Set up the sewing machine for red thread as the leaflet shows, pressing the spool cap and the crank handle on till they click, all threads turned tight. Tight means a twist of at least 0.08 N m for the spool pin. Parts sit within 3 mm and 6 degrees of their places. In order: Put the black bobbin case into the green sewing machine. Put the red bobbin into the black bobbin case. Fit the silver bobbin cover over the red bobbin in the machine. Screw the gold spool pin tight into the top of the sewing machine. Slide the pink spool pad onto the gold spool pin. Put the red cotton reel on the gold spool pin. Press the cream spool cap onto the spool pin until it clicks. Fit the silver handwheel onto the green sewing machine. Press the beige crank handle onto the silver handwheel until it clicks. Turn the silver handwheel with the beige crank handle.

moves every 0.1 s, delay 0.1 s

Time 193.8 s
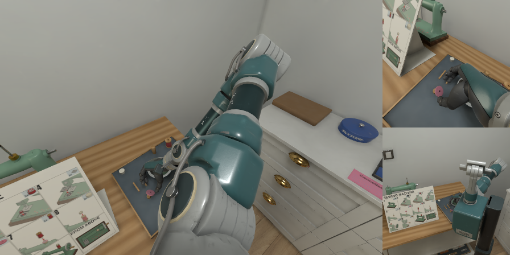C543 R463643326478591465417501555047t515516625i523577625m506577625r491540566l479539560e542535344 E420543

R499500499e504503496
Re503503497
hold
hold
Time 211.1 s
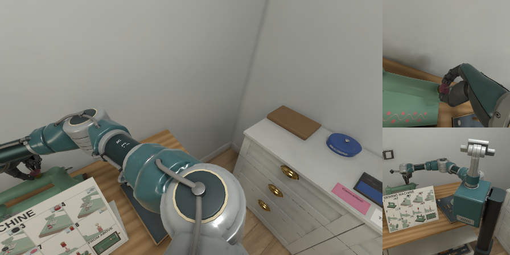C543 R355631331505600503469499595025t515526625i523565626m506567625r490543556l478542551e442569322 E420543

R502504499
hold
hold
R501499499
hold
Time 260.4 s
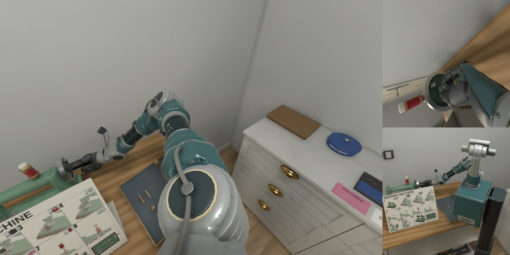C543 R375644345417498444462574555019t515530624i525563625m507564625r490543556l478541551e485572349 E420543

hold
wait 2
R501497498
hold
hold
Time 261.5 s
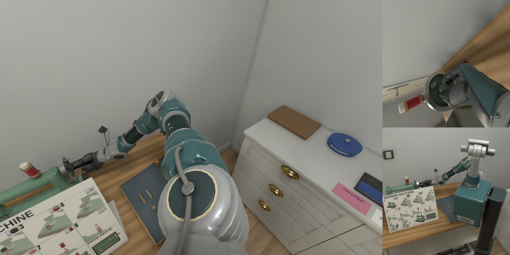C543 R376644345417499444462574555019t515530624i524563625m507564625r490543556l478541551e486572350 E420543

hold
R502499498t504514496i498490497m499492497
Rt500501500i500499500m500499500
Rt499499500i500501500m500501500
Rt499499500i500501500m501502500
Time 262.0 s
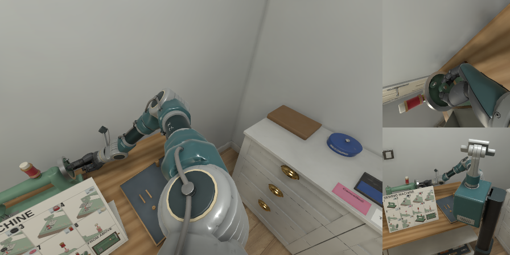C543 R376644346417498444462574555021t515528624i524564626m506565625r490543556l478541551e486572350 E420543

R501499498t500498500i500501500m500501500
Rt500497500i500502500m500501500
Rt500492500i499509499m500506499r500499502l500499502
Rm500508499r500498506l501498505
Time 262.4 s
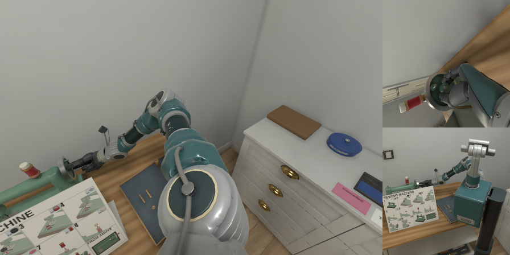C543 R376644346417498444461574555027t514526624i524567626m507568626r490543556l478541551e486572350 E420543

Rt501495500r500499504l500499504
Ri500501500m500502500r501498504
Rm500499500r500499505l500500502
hold
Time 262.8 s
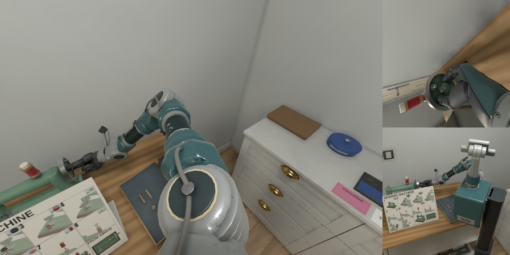C543 R376644346417498444461574555040t515520624i523574625m507575625r490541561l478540555e485572350 E420543

hold
Rr500500502l501500502
R501499498
R501500497
Rl500500501
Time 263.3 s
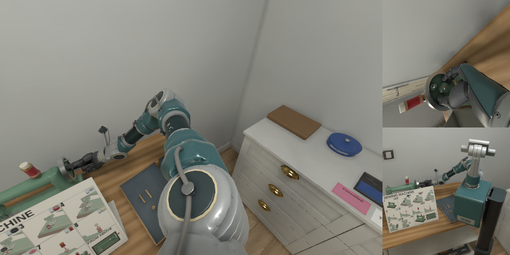C543 R376644346417498444462574555039t515520624i524573625m507574625r490540566l479540558e485572350 E420543

hold
Rl500499501
hold
R502498499
R508498503t499500501
R517499509
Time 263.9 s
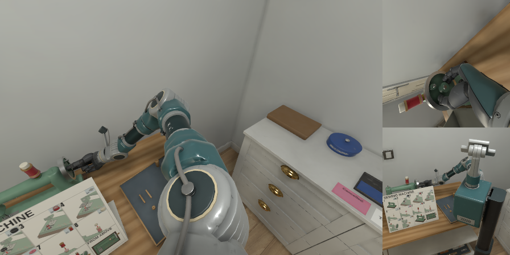C543 R376644346417498444461574555039t515520624i524573625m507574625r490540566l478539560e486572350 E420543

R528500514503500498500
R535501517506500495500
R537503515510500491500
R534504510513499489500
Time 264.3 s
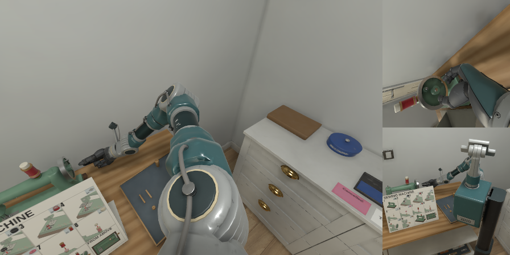C543 R386645352417504444464573558039t515520625i524573625m507574625r490540566l478539560e493569352 E420543

R532503507514498488500t501500499
R532504506514498488500
R529504504512499489500
R525503502510499490500e522498499
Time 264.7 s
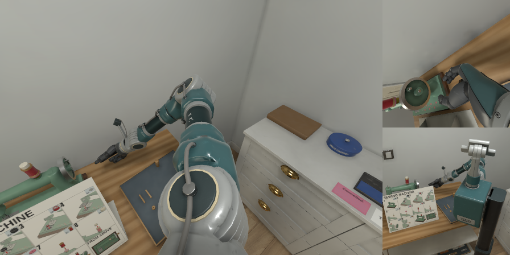C543 R401648357421531447476565572039t515520624i524573625m507574625r490540566l478539560e505564354 E420543

R523502502510498491500e520497498
R527502503512498490500
R530502504513498488500
R530502504513497488500
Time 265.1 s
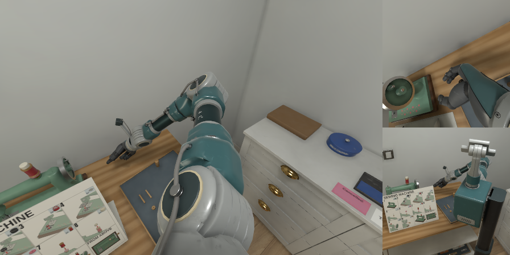C543 R411650360428548450483557580039t515520624i524573625m507574625r490540566l478539560e514562354 E420543

R531503504513497487500
R530503505513497487500
R529502506513496487500
R528502506513496486500
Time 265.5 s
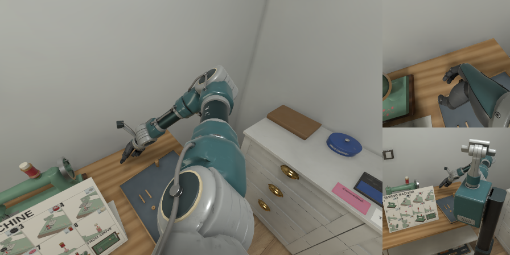C543 R424651363440569460489543590039t515520624i524573625m507574625r490540566l478539560e520557353 E420543

R528501506512496486500
R527501505512496487500
R526501506512496486500
R524502506512496486500
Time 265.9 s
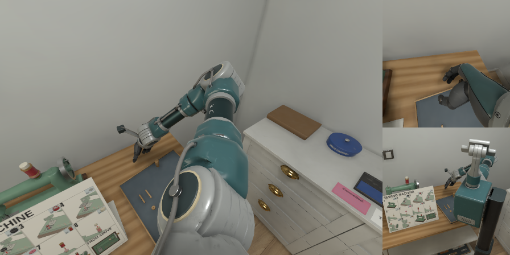C543 R436653367458586471490527596039t515520624i524573625m507574625r490540566l478539560e524554353 E420543

R523502506511496486500
R522501506511496486500
R520501506511496485500
R519504506511496485500
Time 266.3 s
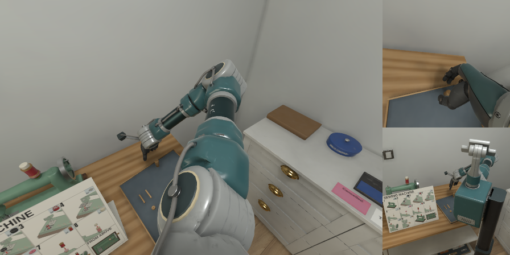C543 R448654371481597487488511599039t515520624i524573625m507574625r490540566l478539560e525553352 E420543

R518509505511496486500
R513518503508497490500
R507525501504499494500
R503522500
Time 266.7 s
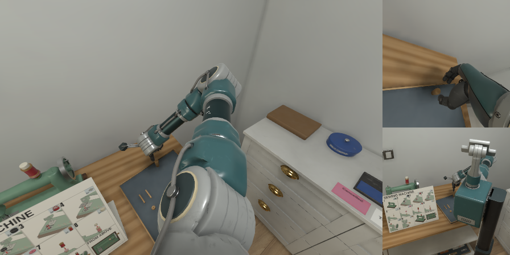C543 R455660374499600499485500599039t515520624i524573625m507574625r490540566l478539560e522555353 E420543

R501512499501500500500
R501504499
R501501499
hold
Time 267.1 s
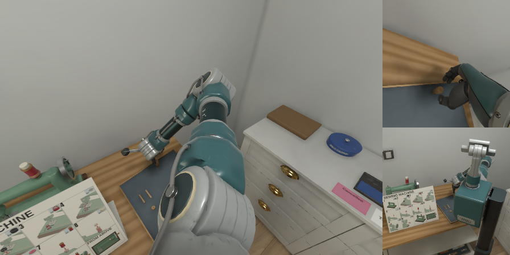C543 R455665374500600500485499599039t515520624i524573625m507574625r490540566l478539560e519559354 E420543

hold
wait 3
R500499500
hold
R500499499
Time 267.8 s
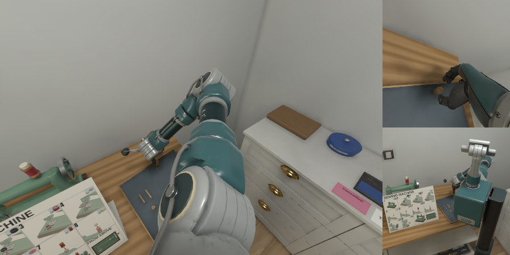C543 R455665374500600500485499599039t515520624i524573625m507574625r490540566l478539560e518559354 E420543

hold
hold
R501506500500499500500t500502500i500499500
R502513501t500509499i500496499m499496499r500501498l500501499
R502518500t500502500i500499500m500499500r500501500l501500500
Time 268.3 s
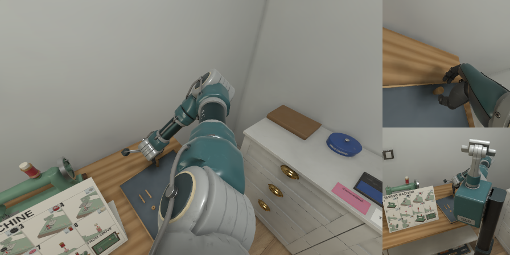C543 R455667374500600500484500599038t515521624i524573625m507574625r490540566l478539559e518560354 E420543

R501519500t500509498i500495499m500495499r500501498l501500499
R501514499500500499500t500496501i500501501m500501501r500500501l500500501
R501508499m500501501
hold
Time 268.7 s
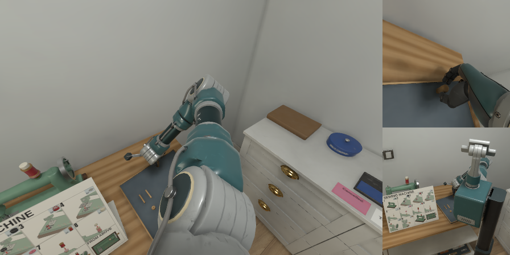C543 R455674375501600500484500599031t515525624i524570625m506571625r490540565l479539559e515564354 E420543

Ri500501500
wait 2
Rt500506500i500495500m500495500
hold
Ri500495500m500495500
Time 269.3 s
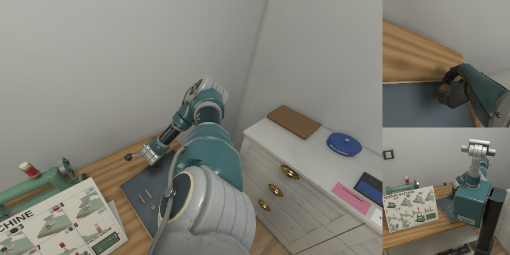C543 R455675375501600500484500599034t515522624i524571625m506572625r490540566l478539560e514564354 E420543

Rt500505500i500494500m500495500
Ri500495500m500495500
Rt500504500i500494500m500495500
Rt500504500i500494500m500494500
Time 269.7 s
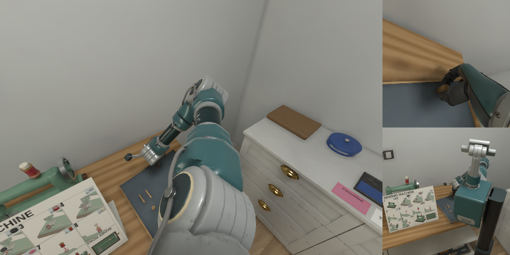C543 R455675375501600500484500599020t515529625i524564626m506565626r490540566l478539560e514564354 E420543

Rt499500500i500494500m500497500
Rm500500499
Rt500511497i499496498m500495498r500500499l501500499
Rt502522493i498493497m499491496r500500497l501500497
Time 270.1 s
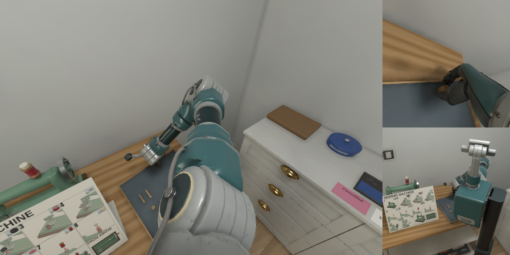C543 R455675375501600500484500599016t515529625i524558626m506562626r490540566l478539560e514564354 E420543

hold
Ri499492497m499490496r500500497l501500497
Rt502518494r500500497l501500498
Rl501500498
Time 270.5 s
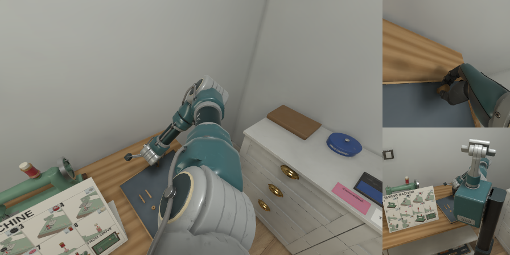C543 R455675375501600500484500599013t515532624i523558625m506562626r490540563l479539557e514564354 E420543

Rr500500497l500500498
hold
R500494499r500501497l500500498
R500485499
R497475499498499503500r500501498l500501498
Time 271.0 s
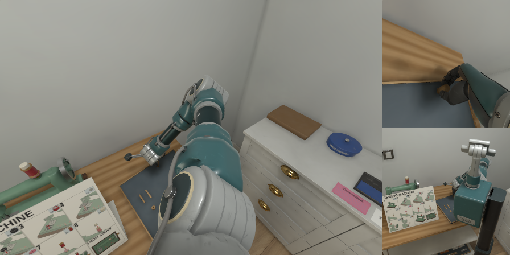C543 R455674374501600500484500599012t515532624i524557625m506562626r490540559l479539554e515564354 E420543

R491470500494499508500
R485472501491499511500r500501498
R482478501489498513500
R480482501489497514500r499501499l500501499
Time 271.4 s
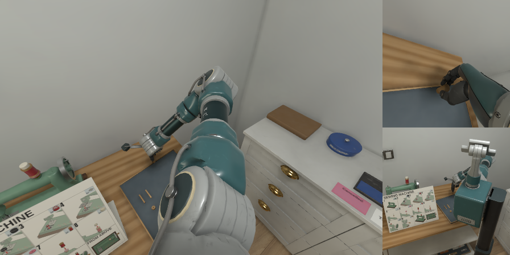C543 R451663375491599493482506598012t515532624i524557625m506562626r490541557l479540552e520557353 E420543

R479484500489497515500t502519493i498492497m500489495r499501499
R479485499490497515500l500501499
R478485499490497516500t502519494
R477486498491497516500t502520493i498491497m500488495r500501500
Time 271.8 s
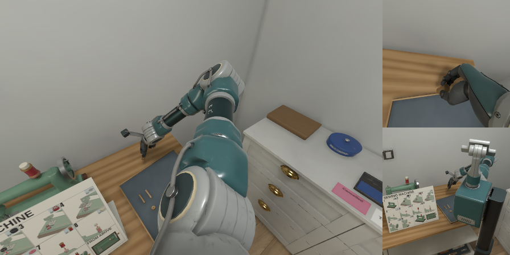C543 R441656374472593476476517595012t515533624i524557625m506562625r490542556l478541551e524553353 E420543

R477487498492497516500
R476488497492497516500t502521492
R476488498492497516500
R476489497493496517500
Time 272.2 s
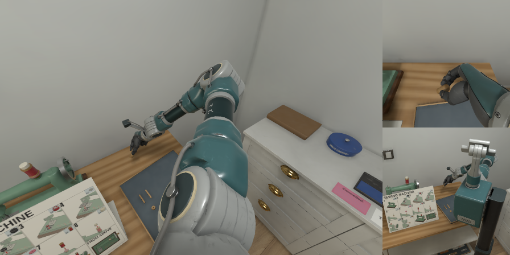C543 R430650373453580463466523591012t515533624i524557625m506562626r490543556l478542551e523554353 E420543

R476490496493497517500
R476490496494497517500
R476491495494498517500
R476492495495498518500
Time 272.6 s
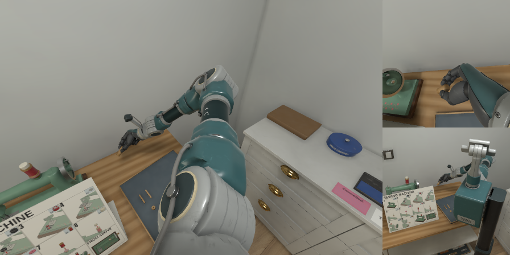C543 R419645372438562452456523587012t515533624i524557625m506562626r490543556l478542551e520557353 E420543

R477492494496498518500t502522492i497490496m499487494
R477492493496499518500
R477493492496499518500
R478494491496499518500e476519499
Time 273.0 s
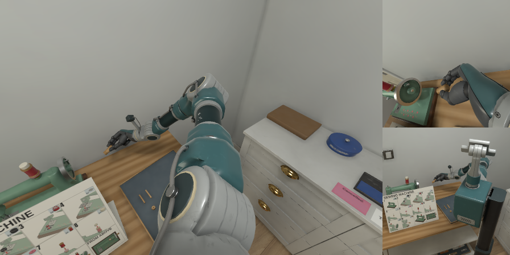C543 R408641370426540446448516584012t515533624i523558625m505562626r490543556l478542551e513564354 E420543

R479494490496499518500t502517495i499492497m501489496e475521498
R478493488497500518500
R477496485497500518500t502518494m500489495
R474496483498501515500t502520493i498491497m499488495
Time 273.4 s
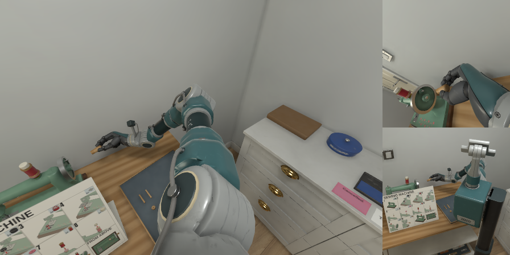C543 R398637366419517443444507582012t516532624i524557625m506561626r490543556l478542551e504572353 E420543

R473498480499501509500t502522492i498491496m499488494
R479498482499500504500t502523491i498490496m500487494
R487499488
R494499494
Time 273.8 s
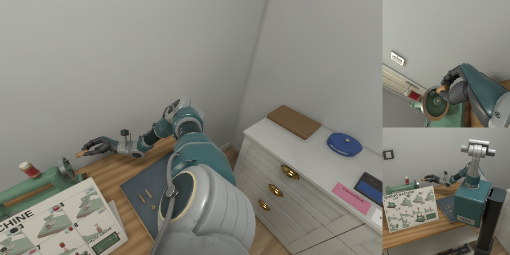C543 R388636360418503444444500583012t516532624i524557625m506561626r490543556l478542551e497580350 E420543

hold
hold
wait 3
R500498498
R498498496
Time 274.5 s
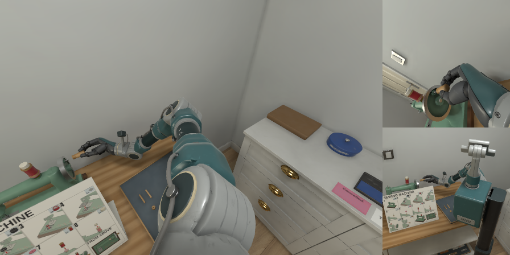C543 R386636358418503443443500582012t516533624i524557625m507561626r490543556l478542551e496581350 E420543

R497498495
R497499494501500499500
R497498494
R497498494
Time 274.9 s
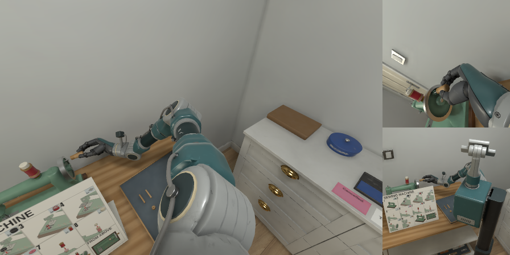C543 R385636357418503443443500582012t516533624i524557625m507561626r490543556l478542551e495581350 E420543

R497498494
R496498494
R496498495
R496499495
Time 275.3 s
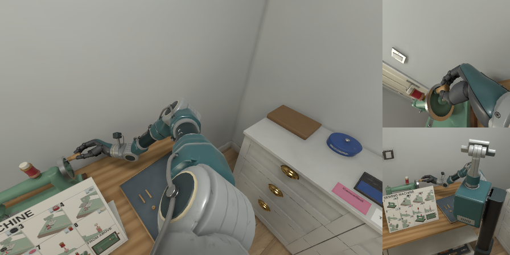C543 R383635355418504444444500583012t516533624i524557625m507561626r490543556l478542551e495581350 E420543

R497499495
R497499495
hold
hold
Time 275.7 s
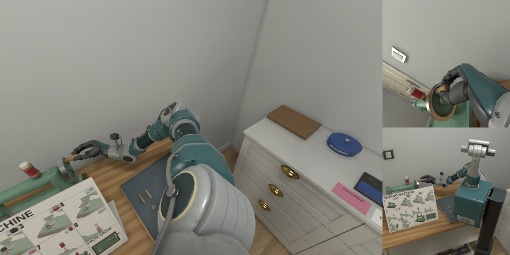C543 R381635354418504443443500582012t516533624i524557625m507561626r490543556l478542551e494582349 E420543

Rt502524491i497490496
Rm499486493
hold
R499499497t503525490i498489496
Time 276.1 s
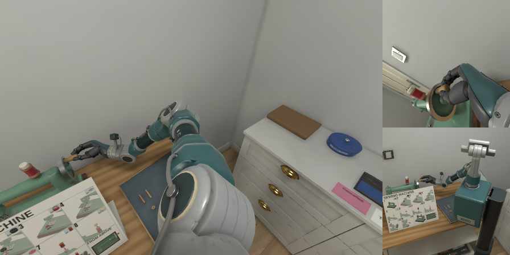C543 R381635353418504444443500583012t516533624i524557625m507561626r490543556l478542551e493582349 E420543

hold
R498499497
R498499496
R498499496
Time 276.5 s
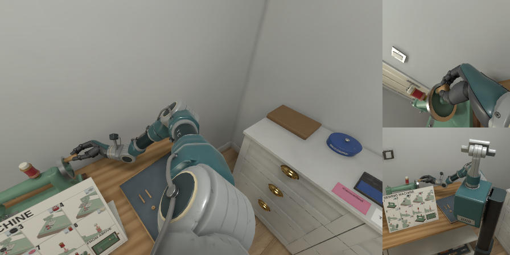C543 R380635353418504444444500583012t516533624i524557625m507561625r490543556l478542551e493582349 E420543

R497499495
hold
R496499494
hold
R495499494500500500500
R495499493t501524491
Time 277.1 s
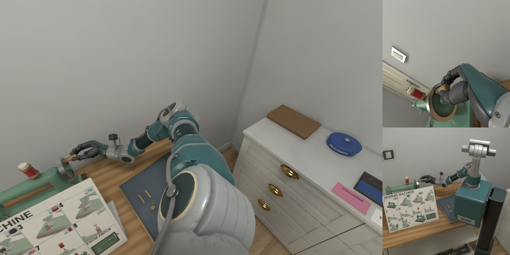C543 R380635353417504444444500583012t517533624i524557625m507561625r490543556l478542551e492582349 E420543

R494499493
R493500492
hold
R500499498500500500500 B500500500
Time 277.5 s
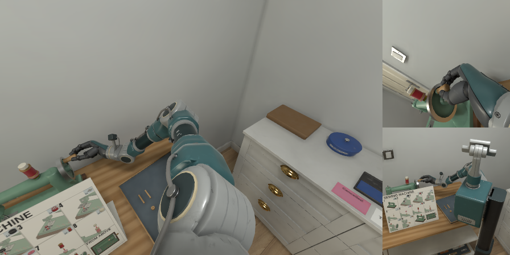C543 R379635353417504444444500583012t516533624i524557625m507561625r490543556l478542551e492582348 E420543

hold
hold
hold
hold
hold
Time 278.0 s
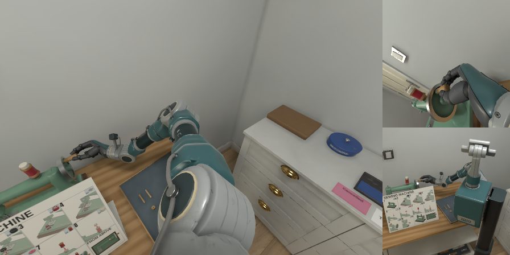C543 R380635353417504444444500583012t516533624i524557625m507561625r490543556l478542551e493582349 E420543

hold
R499499496
R498499495
hold
R497500495
R496500495
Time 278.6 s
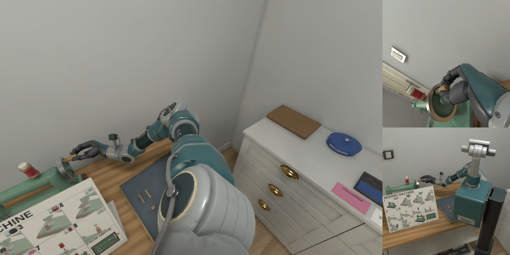C543 R380635353417504444444500583012t516533624i524557625m507561625r490543556l478542551e493582349 E420543

R496499494
R496499494
R495499494
R495499493
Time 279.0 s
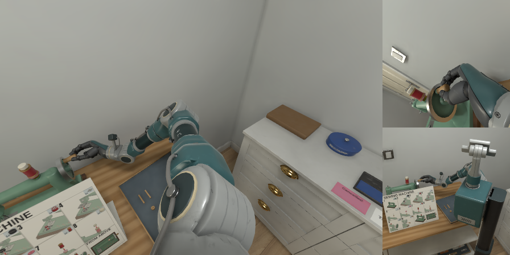C543 R379635353417504444444500583012t516533624i524557625m507561625r490543556l478542551e492582349 E420543

R500499498
R501500498
hold
hold
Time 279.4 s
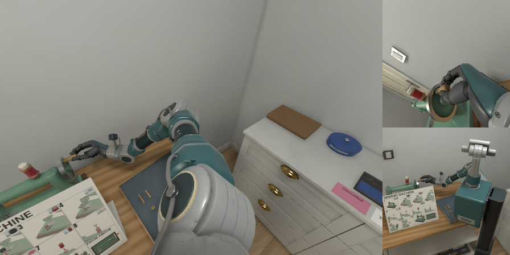C543 R380635353417504444444500583012t516533624i524557625m507561625r490543556l478542551e493582349 E420543

hold
hold
R499499496
R499499495
